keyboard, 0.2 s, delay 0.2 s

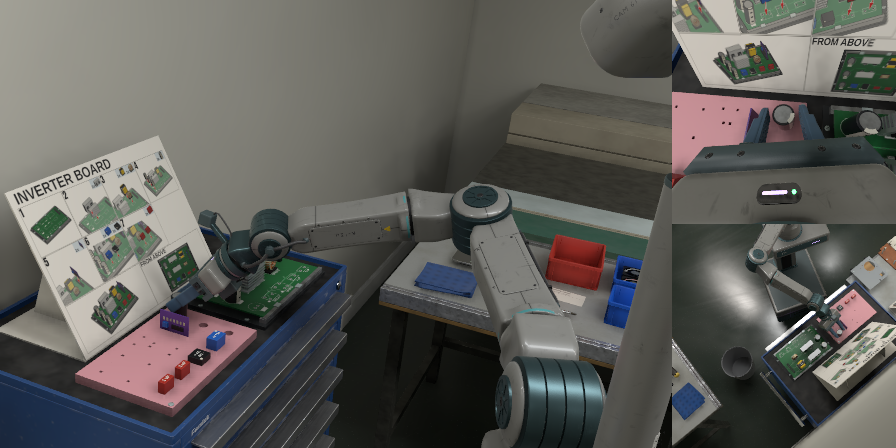R -217 684 1256, -70 69 15, 21 0 98, 42. Camera 723, 4 38 93, 100 -9 0

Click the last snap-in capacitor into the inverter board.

-
